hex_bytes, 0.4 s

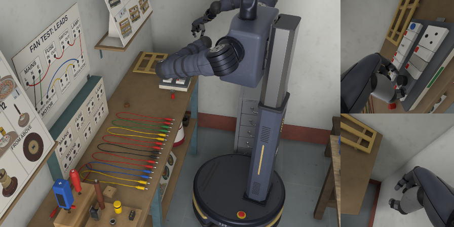R 133 1035 2029, -1 100 0, -86 -1 51, 12, tips 15 28 125, 15 66 125, 6 44 74, -10 40 66, -21 39 60. L 25 1081 1684, -19 94 -29, 85 1 -53, 20, tips 15 -22 124, 15 -71 125, 7 -44 67, -10 -40 60, -22 -39 54. Base. Camera 1947, -2 63 78, 100 3 0

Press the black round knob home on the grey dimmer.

800800800800800800E018008008008008008008008008008008008008008008007F48007F678BA905D7C6B7FF80E80080080080080080F83D80180281180B80382B800800800
